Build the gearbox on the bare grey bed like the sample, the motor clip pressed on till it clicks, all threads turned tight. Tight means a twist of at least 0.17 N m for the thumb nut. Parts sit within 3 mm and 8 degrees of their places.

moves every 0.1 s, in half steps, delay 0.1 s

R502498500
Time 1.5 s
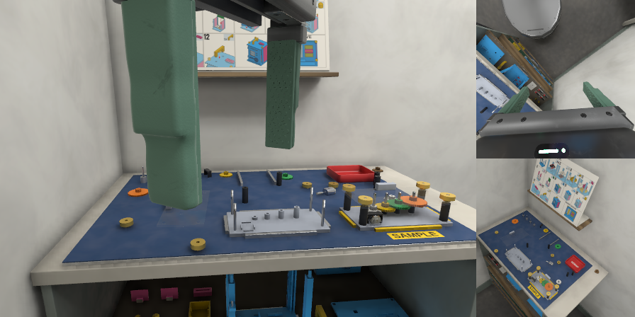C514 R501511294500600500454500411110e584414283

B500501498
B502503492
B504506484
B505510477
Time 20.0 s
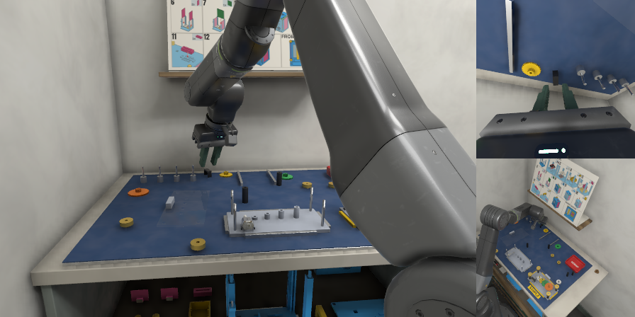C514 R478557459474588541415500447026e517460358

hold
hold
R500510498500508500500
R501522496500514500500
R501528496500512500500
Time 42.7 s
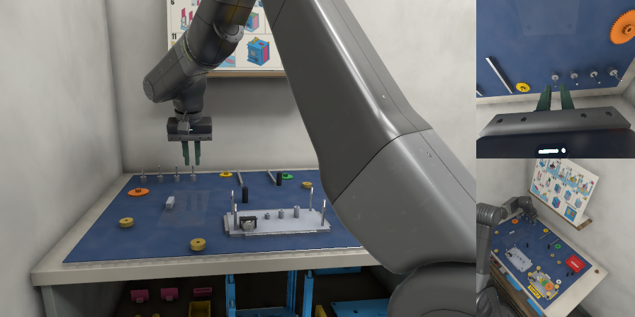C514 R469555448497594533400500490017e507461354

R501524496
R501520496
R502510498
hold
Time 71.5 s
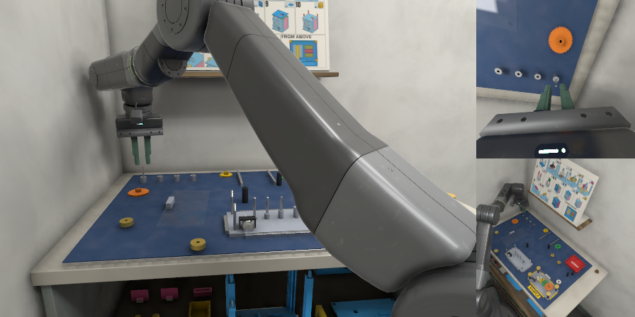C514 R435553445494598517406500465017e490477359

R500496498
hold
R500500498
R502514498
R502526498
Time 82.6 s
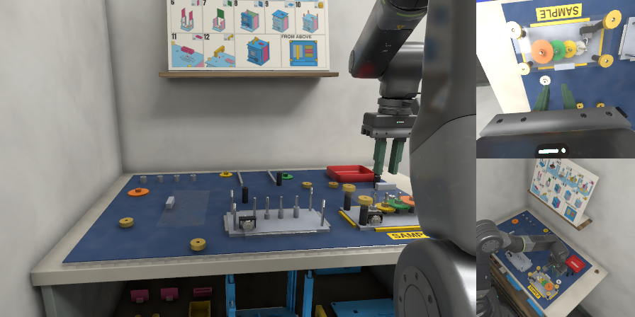C514 R584550409499600502400499490024e555442335

R518548505498500500500
R504532499
R500514498
hold
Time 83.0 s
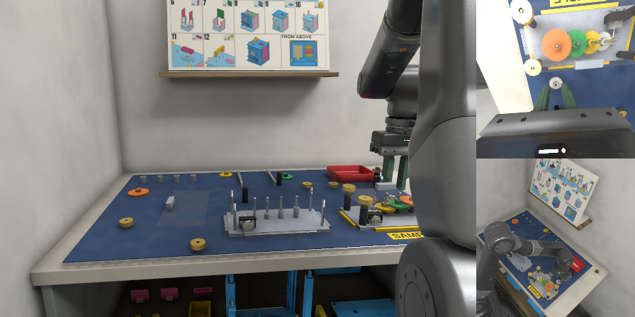C514 R589560412499600500400499490024e559446344

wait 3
R498500498
hold
R498498498
hold
hold
R498508498
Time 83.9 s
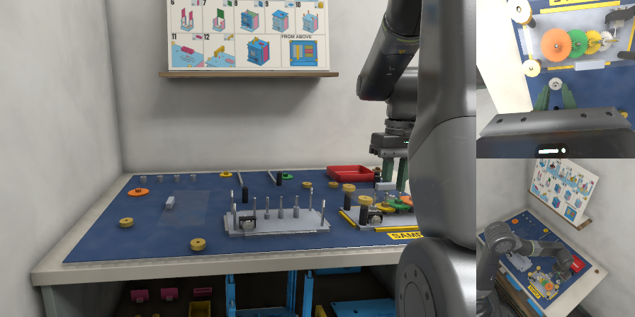C514 R589560411499600500400499490024e559446344

R498518498
R498522498
R500518498500500498476
R500510498
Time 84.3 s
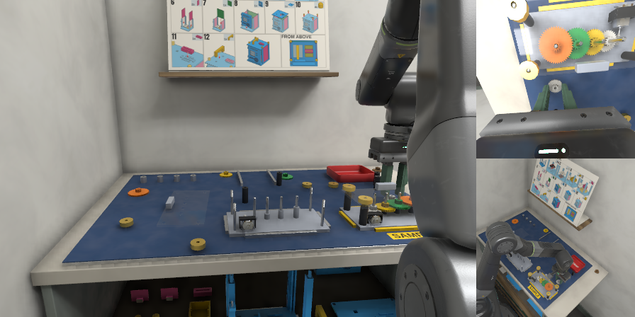C514 R589563411499600500400499490024e559447345

hold
hold
R498498498
R498490498
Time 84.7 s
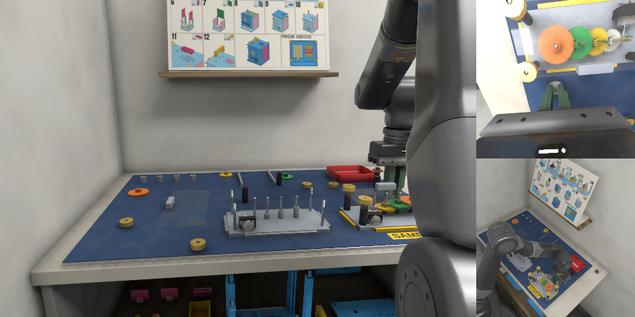C514 R589565411500600500400500490010e559447346

R498480498
R498454498502502500500
R493432495500506500500
R470420487500518500500
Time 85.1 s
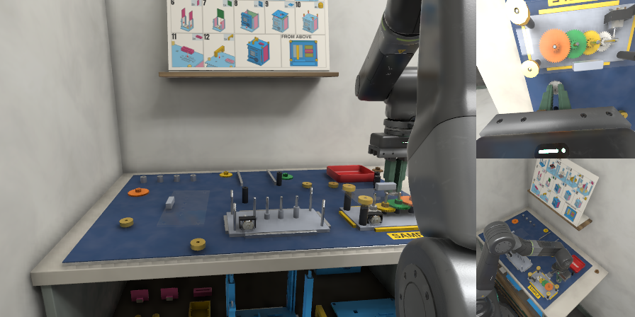C514 R588558411500600500400500492010e558446343

R440428479500530500500
R414454469500540500500
R396484464500548502500
R390500462500550502500
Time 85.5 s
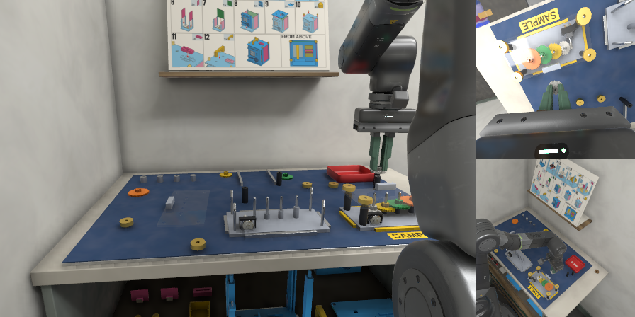C514 R574546406501600501401501516010e553440331

R390504462500550502500
R388504461500550502500
R388504461500550502500
R390504462500550500500
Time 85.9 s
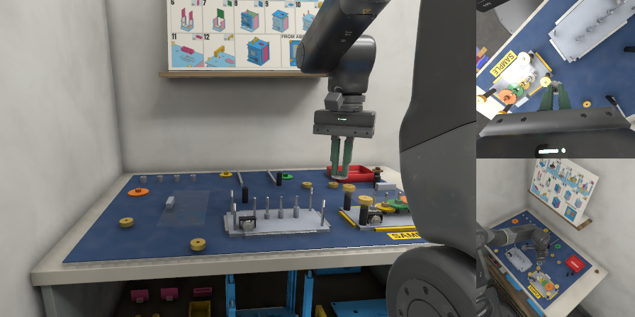C514 R550546398501600500414500551010e546438321

R390504462500552502500
R388504461500552502500
R390504462500550502500
R398506465500546502500
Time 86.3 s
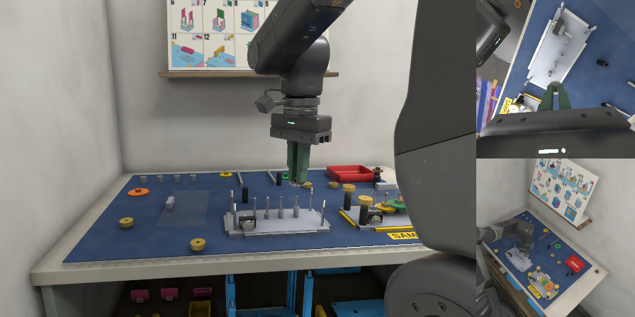C514 R527547390501600500439500579010e542437315

R409508470500542502500
R433510478500532502500
R458512486500520502500
R481510493
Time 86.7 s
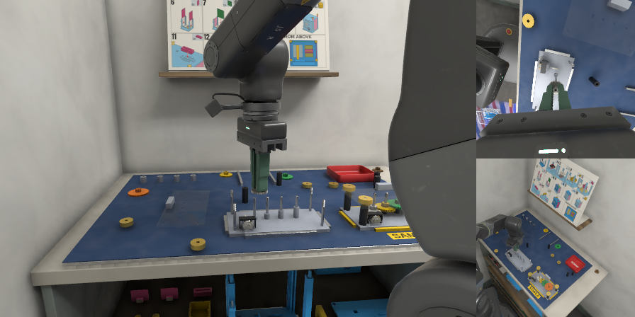C514 R509549384500600500463500593010e538437314

R496504499500502500500
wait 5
R502500500
hold
hold
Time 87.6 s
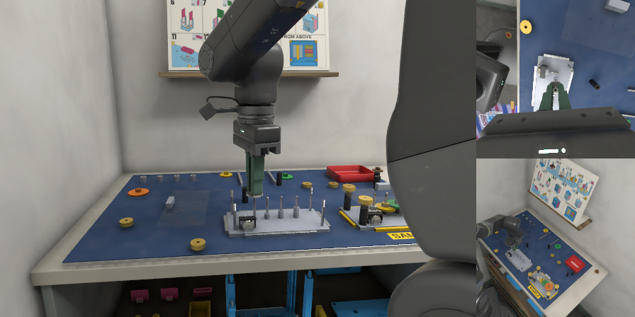C514 R508550384500600500465500594010e537437315

hold
R502502498
R504506499
R504510501
R502512500
R500508498
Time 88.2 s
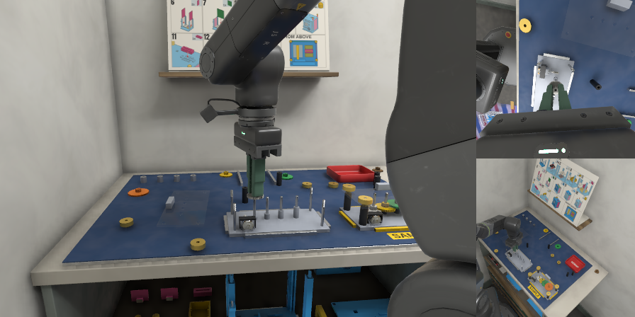C514 R509551384500600500465500594010e537437316

hold
hold
hold
R502500500
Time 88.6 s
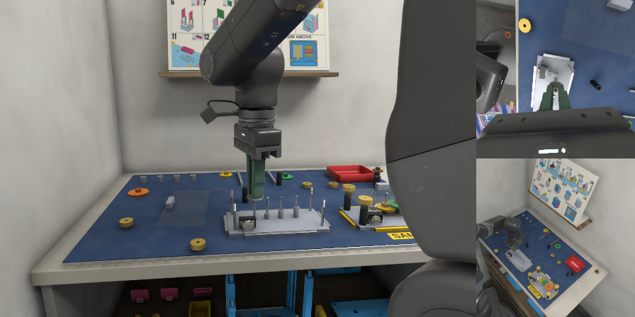C514 R508552384500600501465500594010e537437316

R502494500
R500494500
R498498498
R498506498
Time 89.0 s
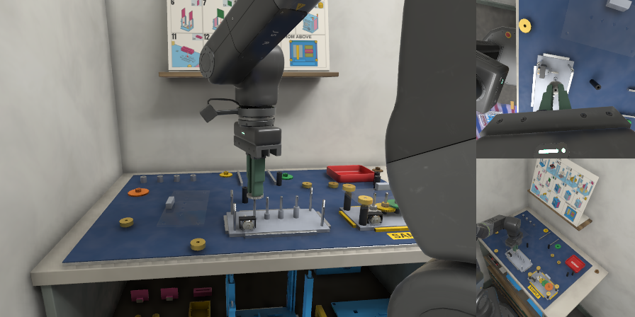C514 R508551384500600500465500594010e537437315

R500510498
R502508500
hold
hold
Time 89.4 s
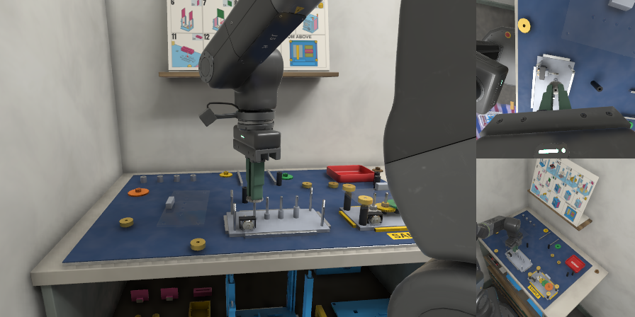C514 R508553384500600500465500594010e536438316

hold
R502520498
R502540498
R502542500
R502532500
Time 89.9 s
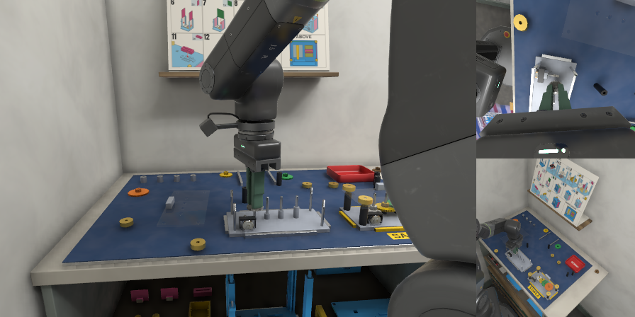C514 R508558384501600500465500594010e534438319

R500518498
hold
hold
R502500500
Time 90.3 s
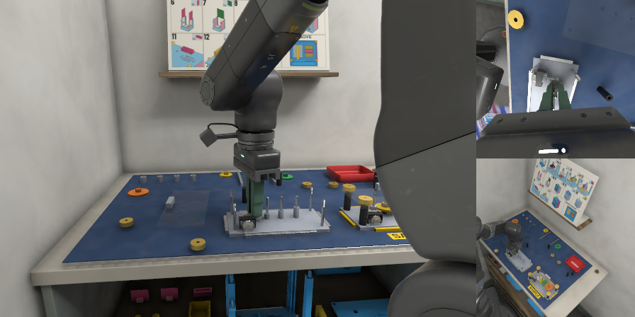C514 R508561384500600500465500594010e532439321

R502500500500502500510
R502500500500502500507
hold
hold
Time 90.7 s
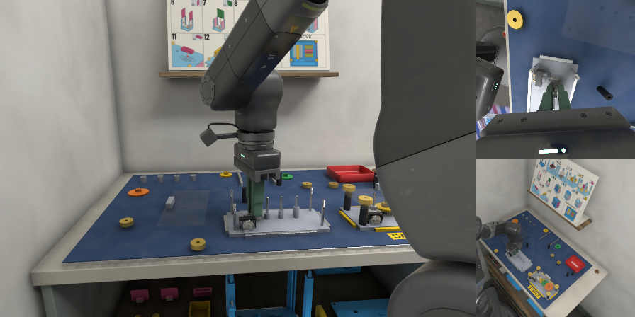C514 R508561384500600500465500594010e532439321

hold
hold
R500496498
R500484498
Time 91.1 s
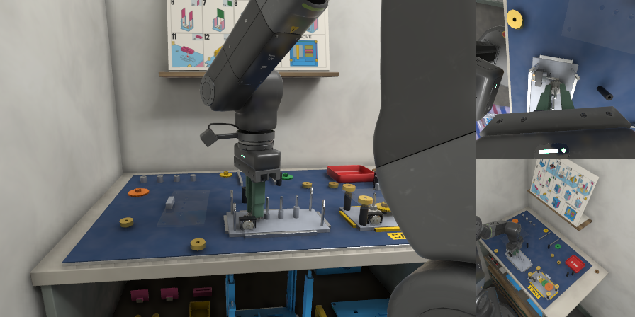C514 R508562384500600500466500594017e532439322

R502470498
R502458500
R499450504500496500500
R493454531503482496500
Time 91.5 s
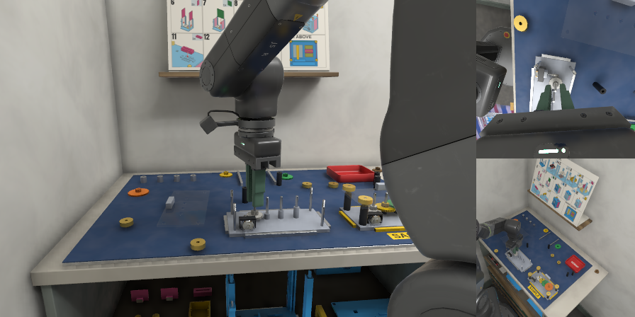C514 R508555384500600500465500594017e535438318

R488464565505466491507
R482486594506452485500
R477502614510444485500
R474512621512442486500
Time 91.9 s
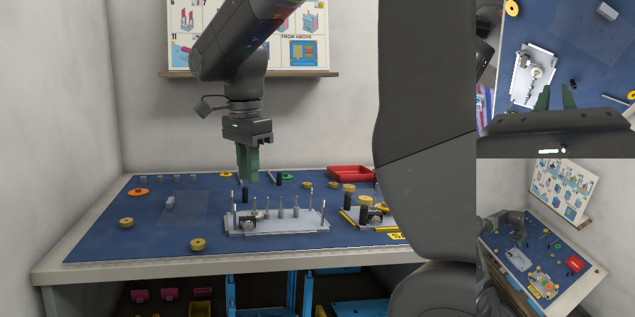C514 R505549400507600505441500580024e532440323

R474514623516440488500
R472514623518440488500
R472512623520440491500
R470512623519440493500
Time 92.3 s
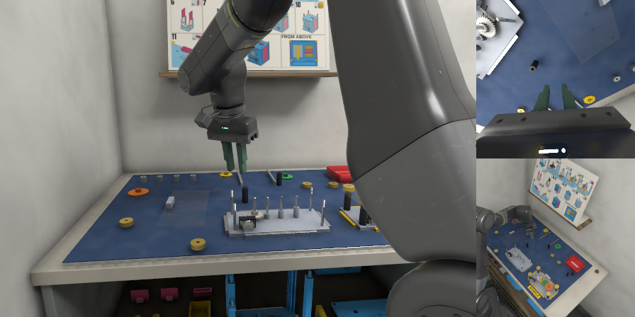C514 R499552426511597520412500547024e522447339

R472514621521440495500
R475518616521442497500
R479520604518448499500
R487520575514462502500
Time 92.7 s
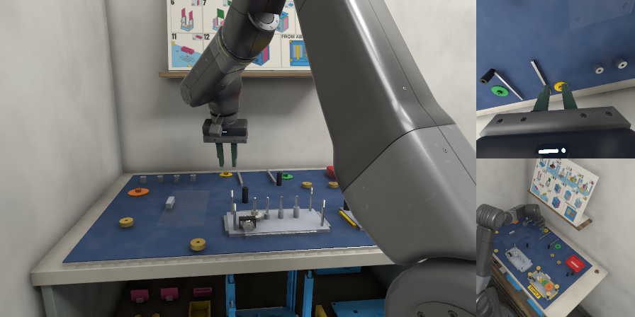C514 R493556452503593536400501506024e517456352

R493518546510476501500
R497510520
hold
hold
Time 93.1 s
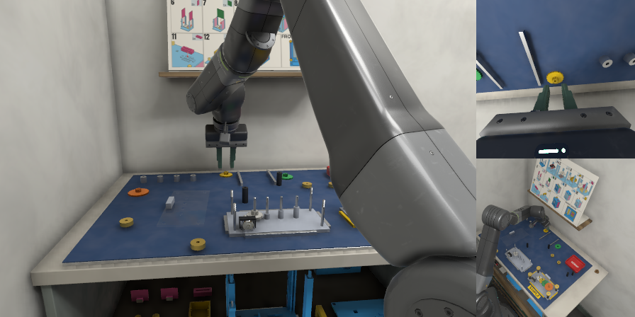C514 R491559461497591541400500491024e516461360

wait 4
R503496496
hold
hold
hold
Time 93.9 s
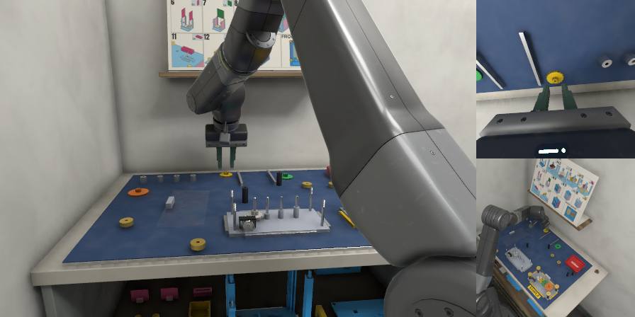C514 R491559461497591541400500491024e517461359

R501508496
R503518496
R502520498
R502516498
R501510496
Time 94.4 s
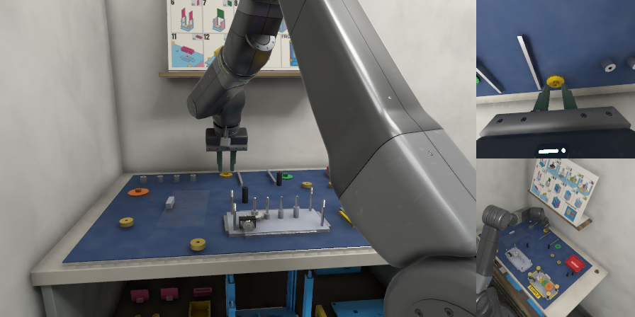C514 R491562460497591541400500491024e516462360

hold
R500498498
R502498498500498502476
hold
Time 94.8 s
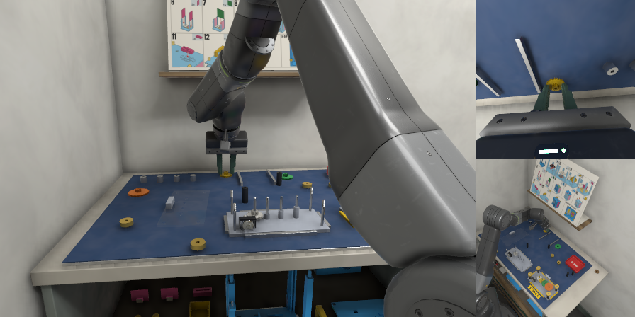C514 R491564460497591541400500491024e516462361

R502498498500500500500
R500498498
hold
hold
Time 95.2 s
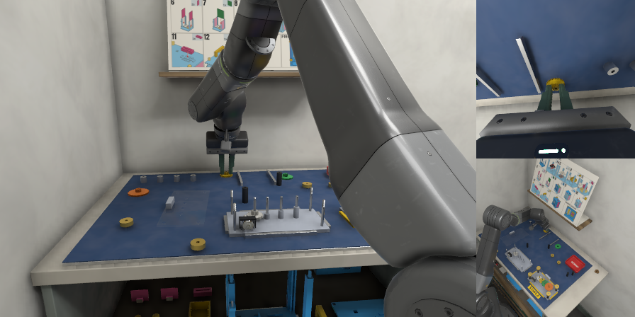C514 R491564460496591540400500491010e516462361

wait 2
R500490498
R501480492
R505468466500496500500
R509464437500494500500
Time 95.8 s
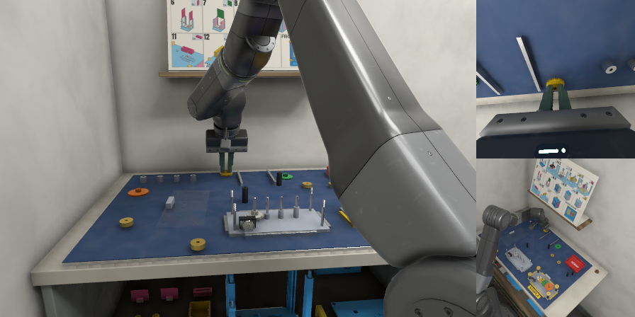C514 R491562460496591541400500491010e516461360

R520464406500492500500
R531472387500490500500
R538478380500488500500
R540482381500488500500
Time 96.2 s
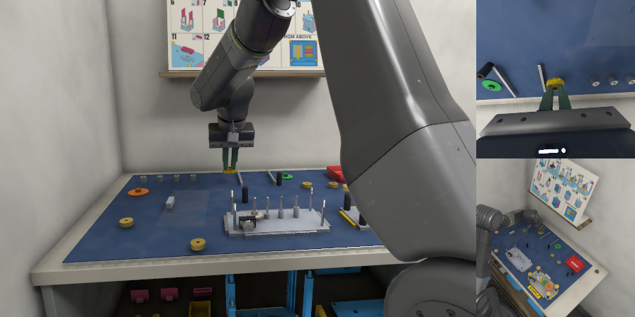C514 R495555442494591541401500484010e522450345

R540482381498488500500
R542480381498488500500
R542482381498488500500
R542482381500488500500
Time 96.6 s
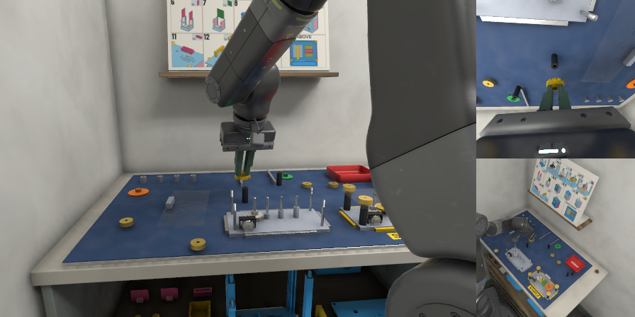C514 R504552416490591540403500475010e533440325

R539484386500488500500
R536488396498490500500
R526496423498492500500
R517504452
